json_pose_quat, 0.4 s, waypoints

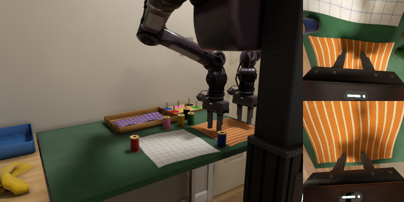R 274 -271 809, 0 0 -100, 100 5 0, 43. L 267 -92 809, 0 0 -100, 100 4 0, 43. Base. Camera -472 554 1164, 88 -42 -24, -44 -90 -2
{"right": {"position": [0.274, -0.271, 0.809], "rotation": [0.001, -0.691, -0.723, 0.001], "gripper": 0.043}, "left": {"position": [0.267, -0.092, 0.809], "rotation": [0.002, -0.694, -0.720, -0.001], "gripper": 0.043}, "base": [0.000, 0.000, 0.000]}

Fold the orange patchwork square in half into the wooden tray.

{"right": {"position": [0.273, -0.270, 0.795], "rotation": [0.001, -0.691, -0.723, -0.001]}, "left": {"position": [0.267, -0.092, 0.793], "rotation": [0.000, -0.694, -0.720, -0.001], "gripper": 0.042}}
